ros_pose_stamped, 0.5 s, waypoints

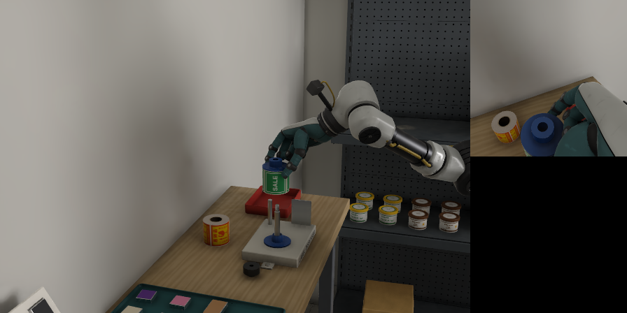R 523 -418 165, 58 18 -80, 29 -96 -1, 34, tips 15 13 124, 15 79 125, 7 44 63, -10 42 56, -22 42 51. Base. Camera 861 738 589, -20 -93 -31, -98 21 -2
pose: {position: {x: 0.5230, y: -0.4184, z: 0.1652}, orientation: {x: -0.938, y: -0.137, z: -0.314, w: 0.049}}
gripper: {position: 0.0337}
thumb: {thumb_x: 0.0148, thumb_y: 0.0132, thumb_z: 0.1242}
index: {index_x: 0.0154, index_y: 0.0795, index_z: 0.1253}
middle: {middle_x: 0.0066, middle_y: 0.0444, middle_z: 0.0632}
ring: {ring_x: -0.0098, ring_y: 0.0416, ring_z: 0.0561}
little: {little_x: -0.0219, little_y: 0.0419, little_z: 0.0507}
base: {forward: 0.0000, left: 0.0000, turn_left: 0.000}

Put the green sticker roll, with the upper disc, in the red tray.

pose: {position: {x: 0.4935, y: -0.5402, z: 0.1246}, orientation: {x: -0.945, y: -0.075, z: -0.318, w: 0.025}}
gripper: {position: 0.0187}
thumb: {thumb_x: 0.0161, thumb_y: 0.0319, thumb_z: 0.1213}
index: {index_x: 0.0170, index_y: 0.0610, index_z: 0.1223}
middle: {middle_x: 0.0066, middle_y: 0.0445, middle_z: 0.0630}
ring: {ring_x: -0.0103, ring_y: 0.0427, ring_z: 0.0556}
little: {little_x: -0.0216, little_y: 0.0420, little_z: 0.0505}
base: {forward: 0.0002, left: 0.0000, turn_left: 0.000}
